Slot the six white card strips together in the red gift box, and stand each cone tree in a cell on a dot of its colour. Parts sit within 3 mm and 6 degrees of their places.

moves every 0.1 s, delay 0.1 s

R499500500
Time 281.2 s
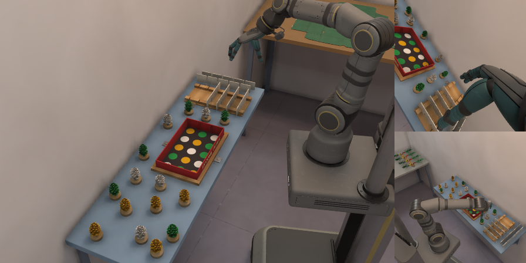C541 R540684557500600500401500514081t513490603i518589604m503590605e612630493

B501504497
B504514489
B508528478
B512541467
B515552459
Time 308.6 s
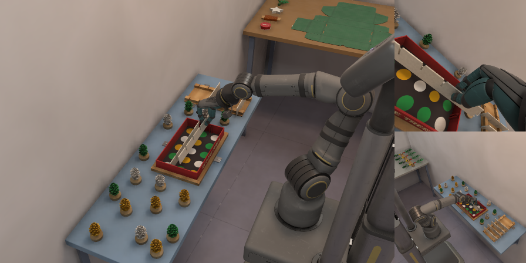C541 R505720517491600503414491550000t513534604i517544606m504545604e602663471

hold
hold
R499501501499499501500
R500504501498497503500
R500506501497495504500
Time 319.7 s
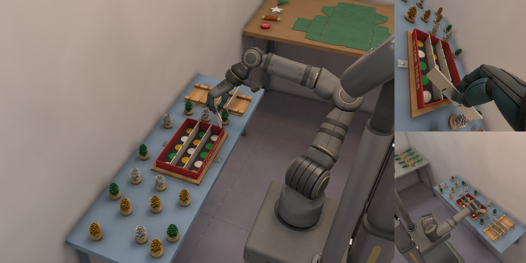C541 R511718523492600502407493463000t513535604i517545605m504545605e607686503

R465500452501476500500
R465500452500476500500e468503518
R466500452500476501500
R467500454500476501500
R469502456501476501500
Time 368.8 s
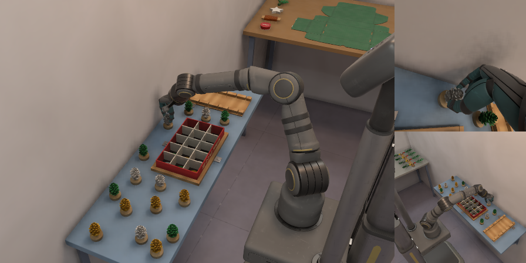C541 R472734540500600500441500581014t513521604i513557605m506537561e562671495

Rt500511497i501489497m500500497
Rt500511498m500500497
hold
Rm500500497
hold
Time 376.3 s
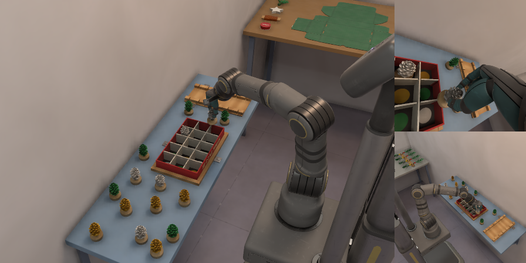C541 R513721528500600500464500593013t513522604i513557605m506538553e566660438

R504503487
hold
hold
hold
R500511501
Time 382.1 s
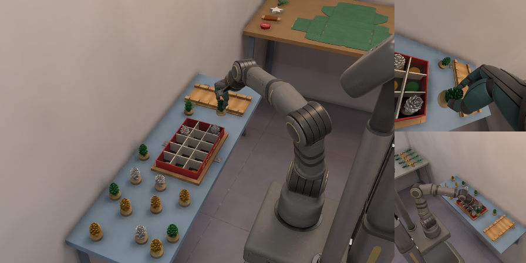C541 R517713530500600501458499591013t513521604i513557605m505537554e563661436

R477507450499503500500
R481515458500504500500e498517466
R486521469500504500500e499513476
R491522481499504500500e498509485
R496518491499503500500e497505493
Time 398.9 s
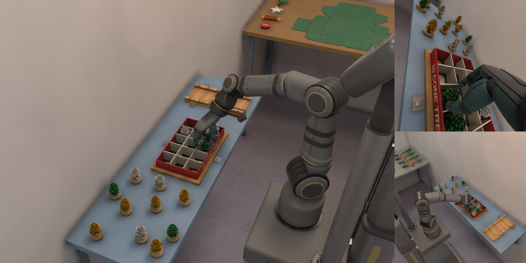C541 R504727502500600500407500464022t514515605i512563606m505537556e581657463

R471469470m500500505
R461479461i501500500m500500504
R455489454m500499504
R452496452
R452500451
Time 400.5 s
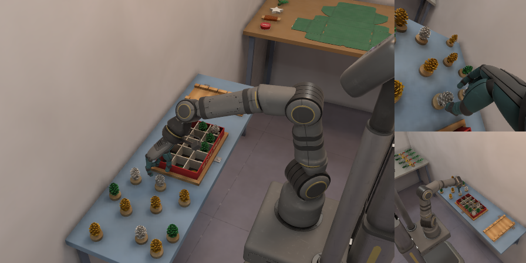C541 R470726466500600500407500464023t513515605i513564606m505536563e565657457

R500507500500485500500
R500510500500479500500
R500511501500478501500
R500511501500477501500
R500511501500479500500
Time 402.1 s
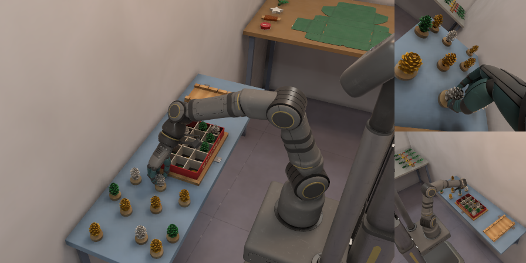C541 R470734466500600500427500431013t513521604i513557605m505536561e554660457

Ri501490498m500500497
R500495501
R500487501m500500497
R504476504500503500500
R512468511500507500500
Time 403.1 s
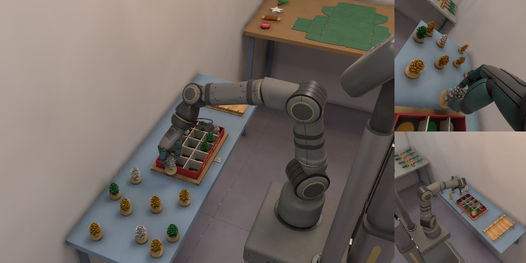C541 R482721476499600500417499444013t513522604i513557605m506536554e572656460

R543499536500513499500
R535501530500513499500e533502505
R527503523500513499500
R518504515500510499500
R509503508500506500500
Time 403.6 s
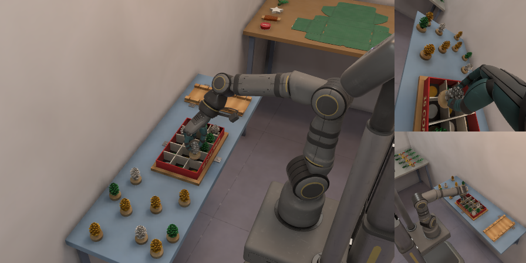C541 R499721490500600500408500462013t513522604i513557605m506537553e586657462

R503501504
hold
hold
hold
R500511500500501499500
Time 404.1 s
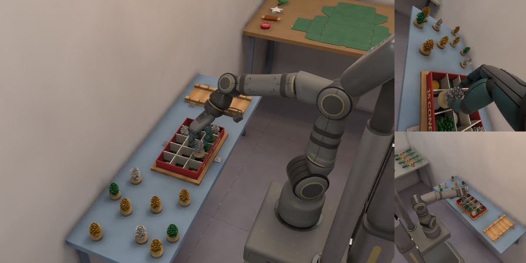C541 R500721491500600500407500464013t513522604i513557605m506537553e587657462

R499523501
R499530501
R499527501
R500519500
R500512500t500508498i501492498
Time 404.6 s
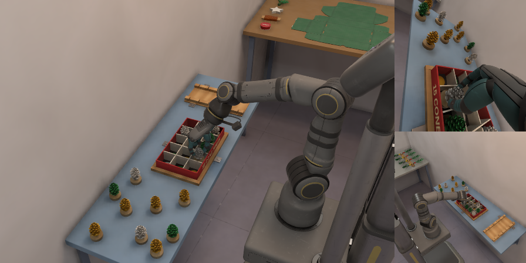C541 R500732491501600500407500464013t513522604i513557605m506537553e583657462

Rt500503500i500497500
R500503501t500499500i500501500
Rt500499500i500501500
Rt500499500i500501500
Rt500499500i500501500
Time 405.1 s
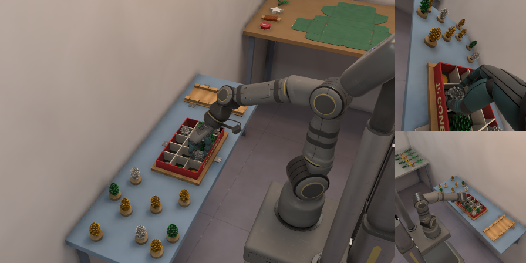C541 R500733491500600500407500464016t513520604i512559605m506537553e583657462

hold
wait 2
R499489500t500496500i500504500m500499502
R497478500m500500505
R487466496m500499507
R474463491
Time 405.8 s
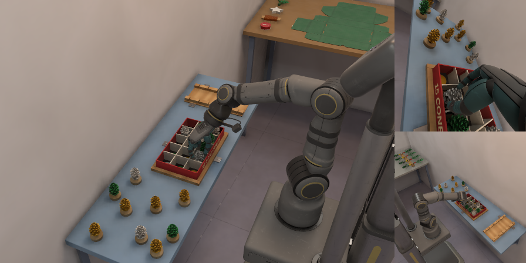C541 R499729491500600500407500464021t513516604i512563605m506537556e584657462

R457470485m500500505
R444481481
R436491478
R433497477
R433500477
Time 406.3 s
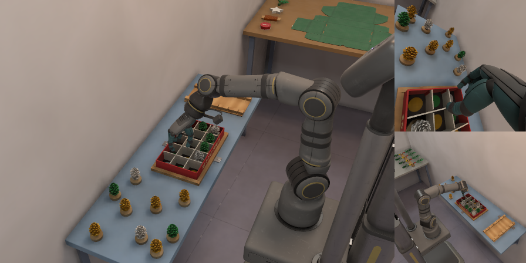C541 R480719484501600500407501464022t512515604i512564605m506537562e568657460

R434502477
R439507479
R447512482
R462518488
R476520493
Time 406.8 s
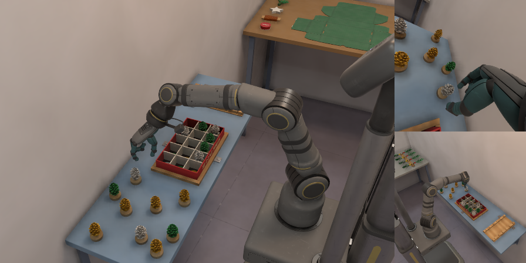C541 R453722474501600500407501464022t512515604i512564605m506537562e547663456

R488515497
hold
hold
hold
R501509501500500501500
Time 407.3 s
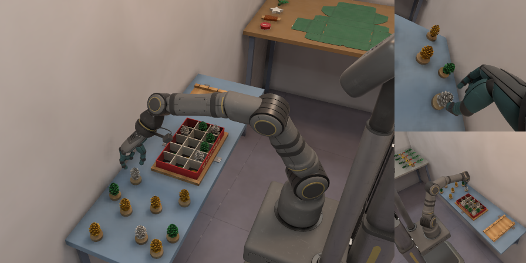C541 R450726473501600500407500464022t512515604i512564605m506537562e544665456

R501518501
R501523501
R500520500t500503500i500496500
R500513500t500505500i500494500
R500507500
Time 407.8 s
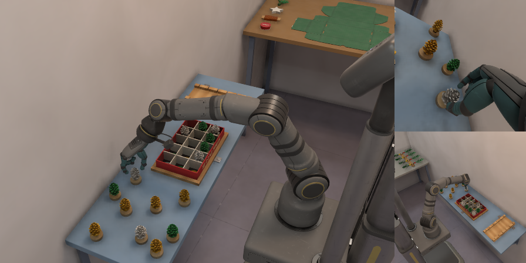C541 R450733473500600500407500464020t513516604i512562605m506537562e543666456

Rt500504500i500494500
Rt500504500i500494500
Rt500501500i500497500
Rt500505499i501494498m500500499
Rt501509498i502490497m500500497
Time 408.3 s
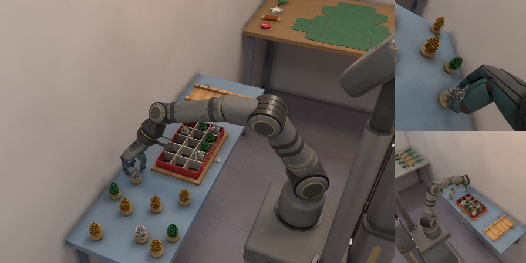C541 R450734473500600500407500464015t513520605i512557606m506537562e543666456

Rt501511498i502489497
Rt501512497i502489497m500500497
Rm500500497
R500494501
R501485501m500500497
R506475506
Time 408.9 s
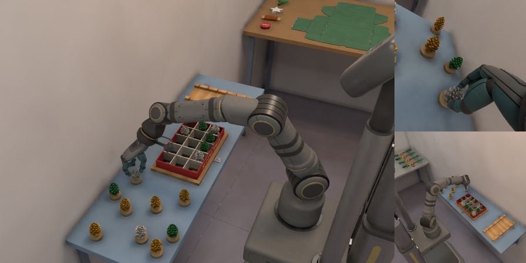C541 R450733473500600500407500464013t513521604i513556605m506537557e543666456

R516468513
R529468523m500500498
R542475533
R551484539
R555492542m500501498
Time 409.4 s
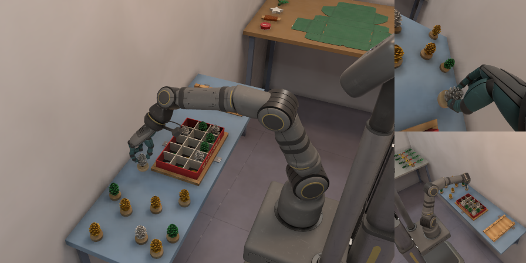C541 R460722481499600500407499464013t513521604i513556605m506537554e554660459

R556497543
R556499542
R554500541
R549500537500499499500
R540501531
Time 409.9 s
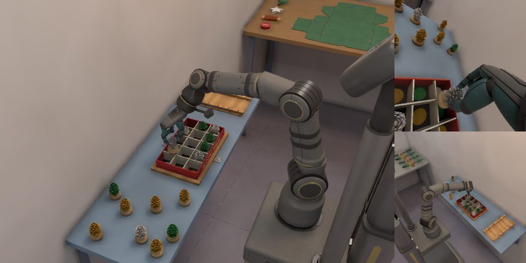C541 R485720500499600500407499464014t513521604i513556605m506538552e566657462

R531503524
R520503516
R511503509
hold
hold
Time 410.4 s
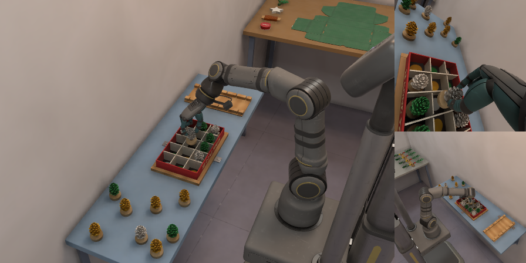C541 R494722507500600500407500464014t513521604i513556605m506538552e568657463

hold
hold
R499511501501500500500
R498522501
R498529501
R499528501t502511497i501489497
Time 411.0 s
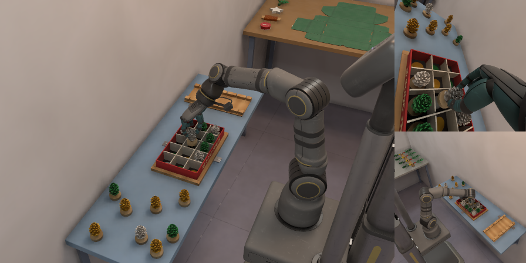C541 R494726507500600501407500464014t513521604i513556605m506538552e566657463

R499520501
R500512500t502508498i501492498
R500506500t500503500i501497500
Rt499500500i500501500
Rt499499500i500501500
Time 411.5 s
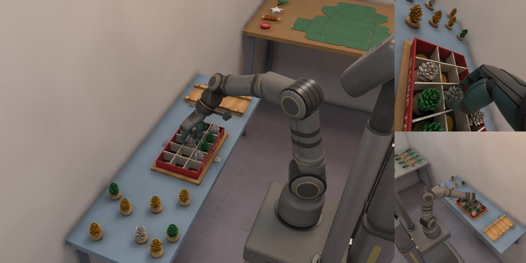C541 R493733507500600501407500464015t513520604i513557606m506538552e564658464

Rt499498500i500502500
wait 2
Ri500501500m500500501
Rt500501500m500499505
R500494501t500497500i500504500m500498506
R500484500i500504500m500499506
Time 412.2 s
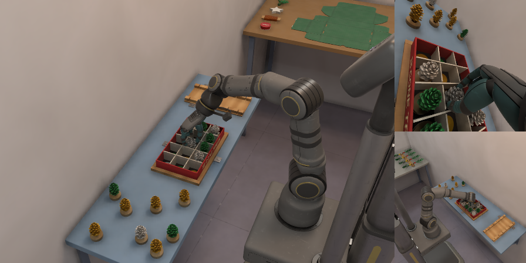C541 R493732507500600501407500464019t513517605i513561606m506536557e564658464

R499475492500499500500m500500505
R497472476500496500500
R496476459500494500500m499500503
R495485444500493500500
R495493436500493500500e534499496
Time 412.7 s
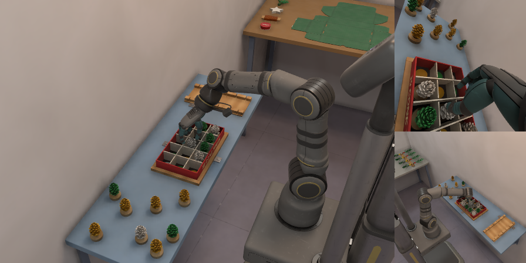C541 R492723496500600501409500459022t513515604i513563606m505536562e573656461

R494498431499493500500e530500499
R494499430499493500500
R494500431499492500500
R494500434499492500500
R495501440499492500500
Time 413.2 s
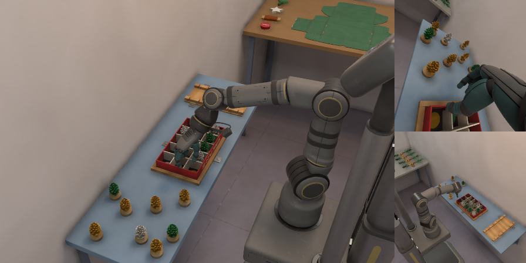C541 R490723467500600501414500449022t513515604i513563606m505536562e583656461

R496504451499493500500
R497509463499493500500
R498510477499494500500
hold
R499503496500498500500
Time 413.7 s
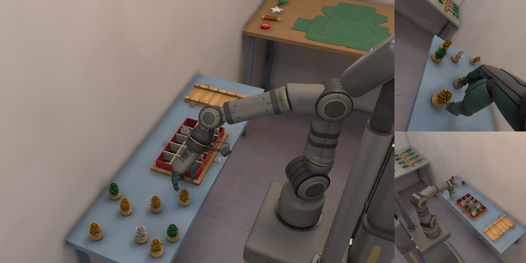C541 R489725451500600500419500442022t513515604i513563606m505536562e583656460

hold
hold
hold
R500509501500507500500
R500518501500514500500
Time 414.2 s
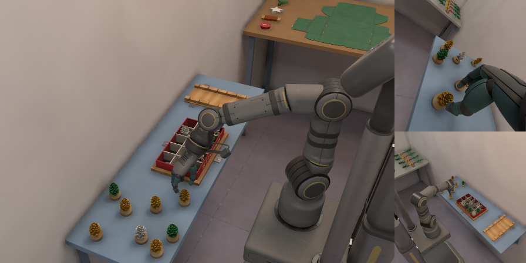C541 R489727451500600500417500444022t513515604i513563606m505536562e582656460

R500522501500513500500
R500519501500508500500t500503500i500496500
R500513502t500505500i500494500
R500507501t500505500
Rt500505500i500494500
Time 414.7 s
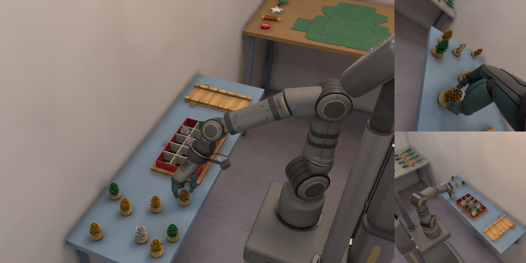C541 R489733451500600500412500452016t513519604i513559606m505536562e582656460

Rt500504500i500494500
Rt500502499i500496499
Rt501506499i501493498m500500499
Rt501510498i501489497m501500497
Rt501511497
Rt501512497i501489497m500500497
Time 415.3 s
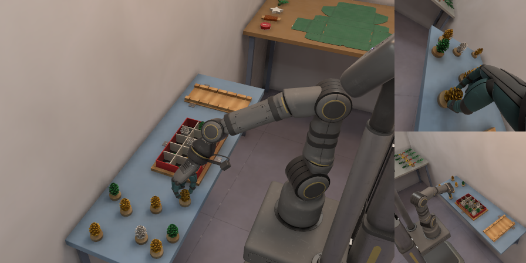C541 R489734451500600500412500452013t513520604i513556605m505536560e582656460

Rm500500497
R500495501
R500487501m500500497
R500475505500501500500
R501464512500502500500
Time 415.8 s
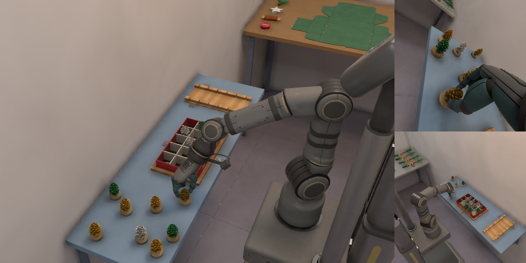C541 R489730451500600500412500452013t513521604i513556605m505536556e583656460

R503460524500502500500m500500498
R506462539500503500500
R508470552
R509479561499503500500m500501498
R509487565499503500500
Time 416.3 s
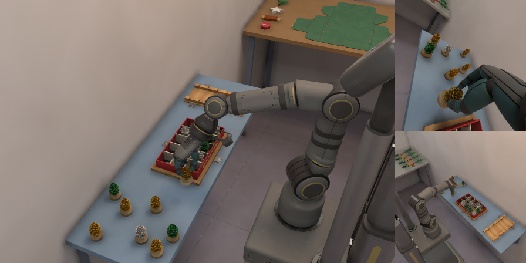C541 R491716467500600500410500456013t513521604i513556605m505537554e587657460

R510493567500503500500
R510497567500503500500
R510499567
R509501566500503500500
R509502566501503499500
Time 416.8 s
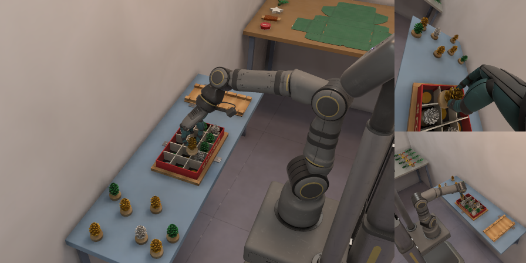C541 R495714492499600499409499459014t513521604i513556605m505537553e579656461

R509505562501503499500
R508510554501503500500
R506515542500503500500
R504519528500503500500
R502517515
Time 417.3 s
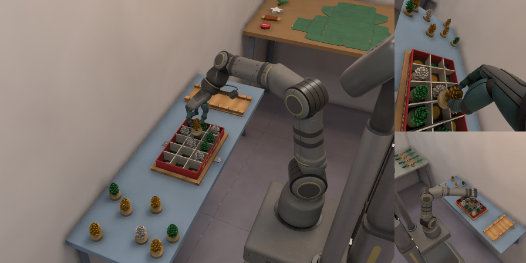C541 R498718515500600499407500463014t513521604i513556605m505537553e564658464

R501511507
R501504502501501500500
hold
hold
hold
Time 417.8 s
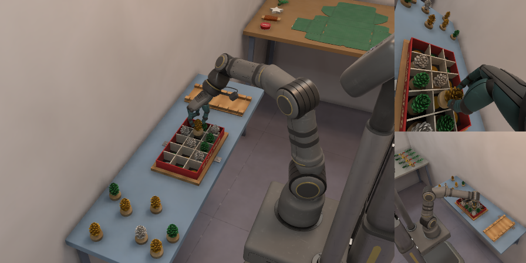C541 R499721517500600500407500464014t513521604i513556605m505537553e562658465

Rt500511498i502488497
hold
hold
hold
hold
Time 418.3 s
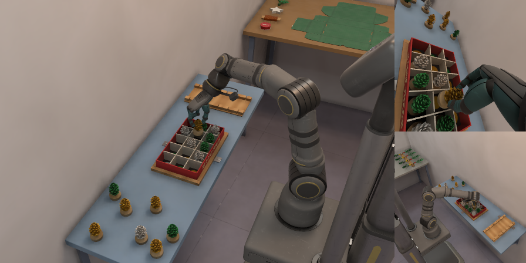C541 R499721517500600500407500464014t512520605i513556605m505537553e563658465

R498511500
R497522500
R497530500
R499528500
R500520500
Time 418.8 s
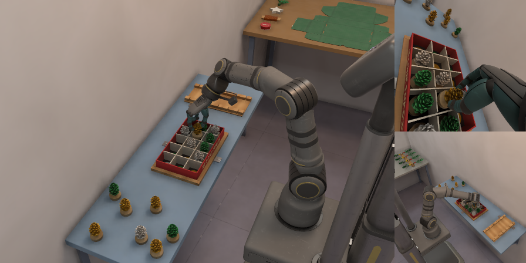C541 R498728517500600500407500464014t512520605i513556605m505537553e560659466

R500512500t501509498i501492498
Rt500503499i500497499
R500502501t500499500i500501500
R500501501t500499500i500501500
Rt500498500i500502500
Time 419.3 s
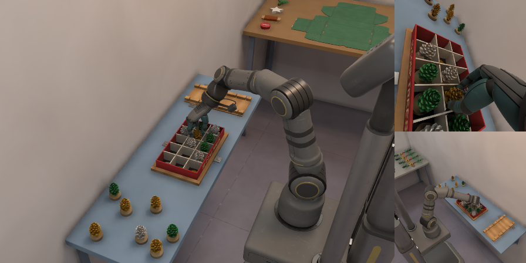C541 R498732517500600500407500464016t512519605i513557605m505537553e559659466

Rt500498500i500502500
Rt500498500
Rt500499500i500502500m500500502
Rt501500500m500499504
R500494500t501497500i500504500m500499505
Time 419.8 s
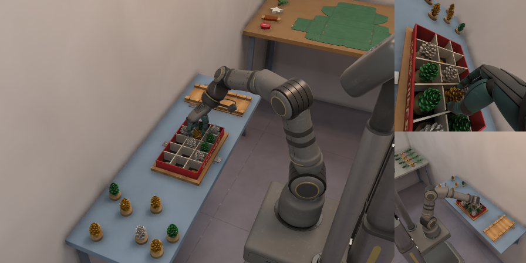C541 R498733517500600500407500464019t512517605i513560606m505537554e559660466

R500484500m500500505
R496475492m500500505
R490472479t500499500m500500504
R483477462m500500503
R478486449
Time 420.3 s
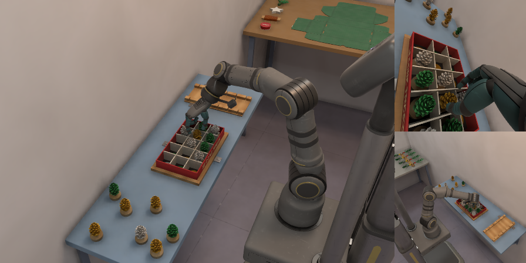C541 R496725513500600500407500464023t512515605i513563606m505536561e565658464

R475494440
R474498437
R473499436
R473499437
R473500436
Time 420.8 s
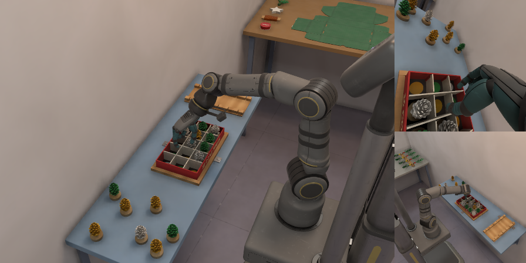C541 R486723489500600500407500464023t512514605i513563606m505537562e574656460

R473500436
R474500436
R474500437
R475500440
R477501445
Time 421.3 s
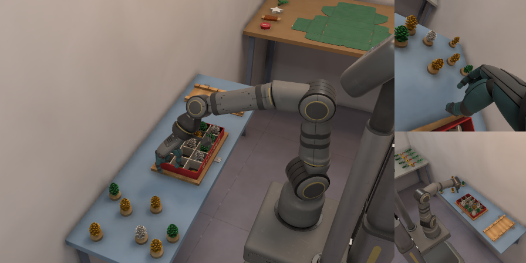C541 R475723462500600500407501464023t512514605i513563606m505537562e572656458

R481504455
R486508467499499501500
R491509479
R495507490
hold
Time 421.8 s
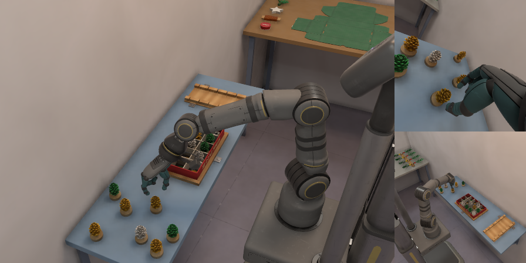C541 R468725445500600500407500464023t512514605i513563606m505537562e567657456

hold
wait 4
R500499502
hold
hold
hold
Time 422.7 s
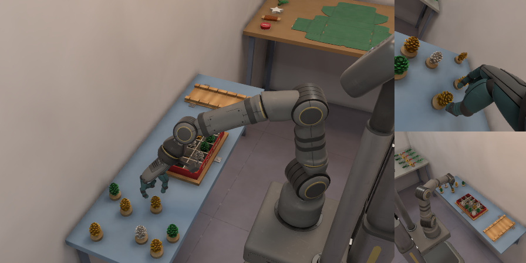C541 R468726445500600500407499464023t512514605i513563606m505537562e566657456

R500510501500508499500
R500519500500514499500
R500523500500514500500
R501519500t501503500i500497500
R501512501t501505500i500494500
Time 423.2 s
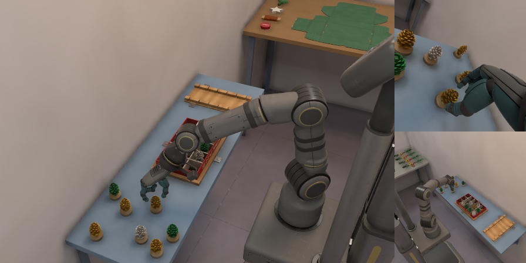C541 R468732445500600500403500476022t512515605i513563606m505537562e566657455

R500507501t500505500
Rt500505500i500494500
Rt500504500i500494500
Rt500499500i500498500
Rt500504499i500495498
Rt500509498i501491497m500500498
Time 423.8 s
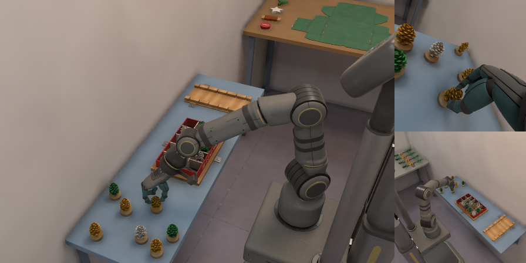C541 R468734445500600500403500477016t513519605i513557606m505537562e565657455

Rt501512497i502489497m500500497
hold
Rt501512497m500500497
R500494501t501511498m500500497
R500486501
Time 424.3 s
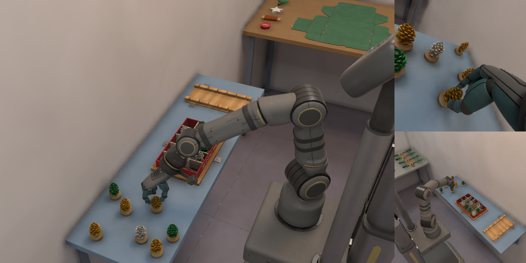C541 R468733445500600500403500477013t513521604i514556605m506537558e565657455

R501473505500499500500
R503462512m500500497
R506457524500498500500
R511459539500498500500
R514466551500498500500
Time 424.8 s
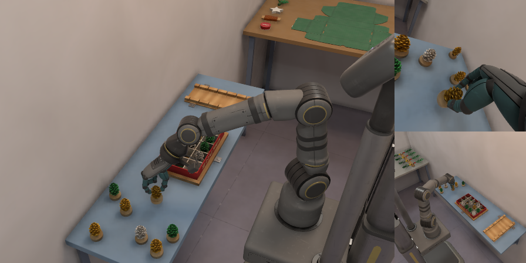C541 R469721450500600500403500475013t513521604i514556605m506537554e571656457

R517475560500498500500m500501499
R518484564500498499500
R518491567500497499500
R518496567
R518499568500498500500
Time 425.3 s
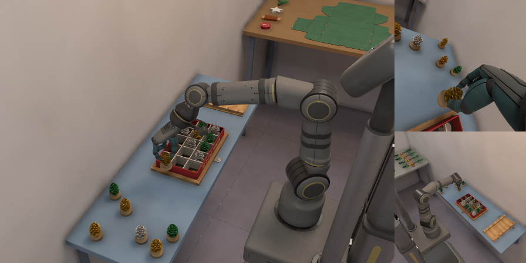C541 R476712475500600500404500472014t513521604i514556605m506538553e573656460

R519500567500498500500
R519500568500498500500
R519500567500497500500e470505506
R519500567
R518501566501498500500
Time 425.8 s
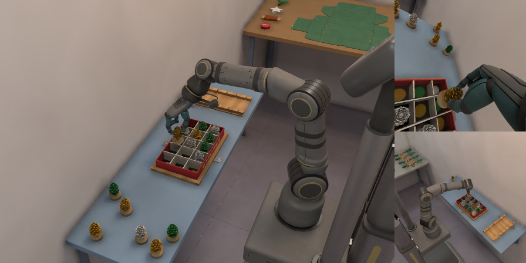C541 R484712503500600499405500469014t513521604i514556605m506538553e564658462

R518503566501498500500
R517508562501498500500
R515515554500498500500
R511520541500498500500
R507523526500498500500
